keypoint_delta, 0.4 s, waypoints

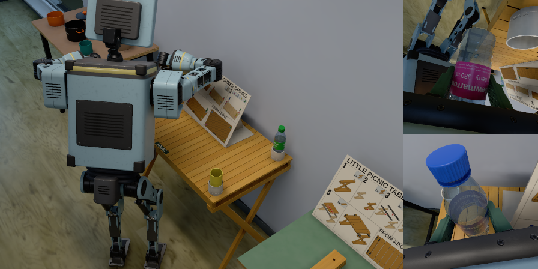R -124 1336 2183, 43 72 54, 79 -1 -62, 56. L -511 1364 2049, 51 49 -71, 81 1 59, 56. Base. Camera 2251, -1 63 77, 100 1 0

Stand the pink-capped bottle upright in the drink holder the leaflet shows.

R499554616536446528520446539 L582504536490504496506504508 B500500500
